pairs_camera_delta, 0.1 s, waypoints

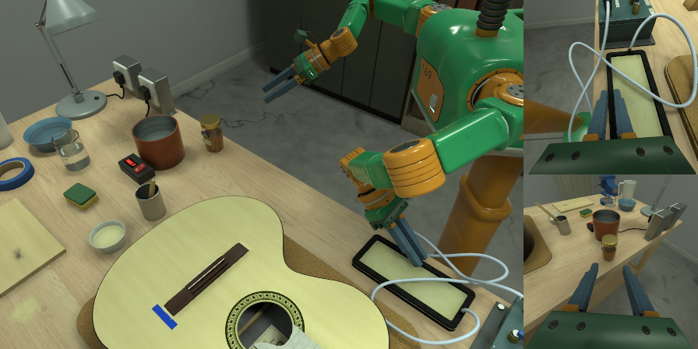R 16 -216 1023, -81 47 35, -7 -67 74, 46. L 316 167 780, 57 82 7, -69 52 -50, 11. Camera 700, -6 -73 -68

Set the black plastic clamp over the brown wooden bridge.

R: position x=+0 y=+0 z=+0 rotation rx=+0.2 ry=+0.1 rz=+0.2 | L: position x=-12 y=-21 z=-20 rotation rx=+0.2 ry=-0.3 rz=-0.3 grip=-11
